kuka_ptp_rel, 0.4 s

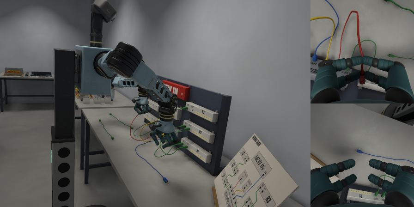R joints 42 106 -73 131 78 -58 -77, 288 -401 173, 2 1 -100, -30 95 0, 24, tips 19 -20 109, 19 20 109, -19 20 109, -19 -20 109. L joints 43 39 -63 114 53 -98 -5, 399 129 163, 4 1 -100, -37 93 0, 0, tips 19 5 108, 19 -5 107, -19 -11 108, -19 11 108. Torso joints 806. Base. Camera -184 -1214 589, 44 87 -22, 90 -43 9

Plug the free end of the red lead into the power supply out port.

R: PTP_REL {A1 0.01, A2 0.07, A3 0.00, A4 0.13, A5 -0.05, A6 0.01, A7 0.08}
R: GRIP(24.3)
L: PTP_REL {A1 8.50, A2 -11.34, A3 -1.90, A4 -15.14, A5 2.09, A6 0.08, A7 -17.15}
L: GRIP(0.3)
L: SET_middle({middle_x 0.0, middle_y 0.0, middle_z -0.9})
